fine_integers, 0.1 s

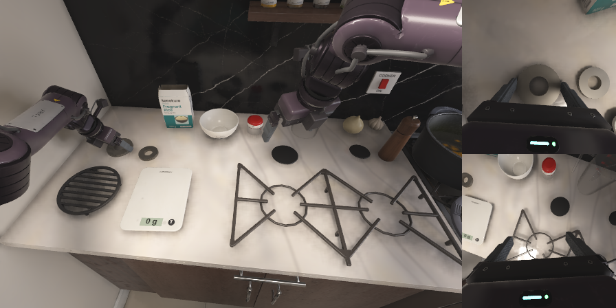R 538 -136 1153, 33 12 -94, 34 -94 0, 110. L 726 418 927, 37 -16 -91, -39 -92 0, 91. Base. Head 0 46. Camera 138 1 1487, 69 0 -72, 0 -100 0
53801,-13638,115341,-29812,-5287,-5384,11000,72621,41753,92705,29332,-5973,6237,9073,0,0,0,7,7976

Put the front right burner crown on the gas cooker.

53806,-13633,115341,-29796,-5279,-5400,11000,72556,41776,92733,29333,-5975,6237,7800,-5,4,-4,9,7977
